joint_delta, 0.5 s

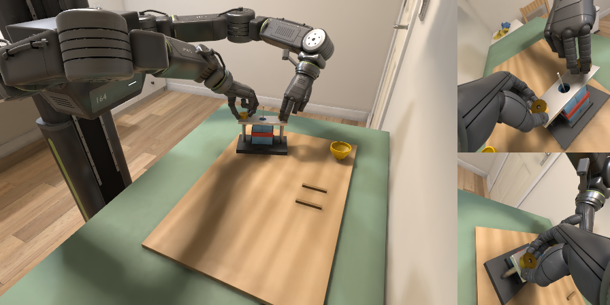R joints 106 8 -110 109 54 -47 75, 447 141 902, 8 9 -99, 69 71 12, 22, tips 12 21 104, 20 56 105, 6 54 105, -8 36 47, -18 35 42. L joints 92 38 -97 65 133 -80 -63, 556 177 902, -24 -1 -97, -3 100 0, 19, tips 17 -23 104, 15 -58 105, 3 -52 104, -8 -36 47, -18 -35 43. Torso joints 631. Base. Camera 736 -518 1261, -38 73 -57, 90 44 -4

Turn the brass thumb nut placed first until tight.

R502500502500502498500512t501494499i499506500m500507500r500500500l501498502 L517496471498522501490517t497508500i501490500m501489501r500500503l501502502 T499 B500500500
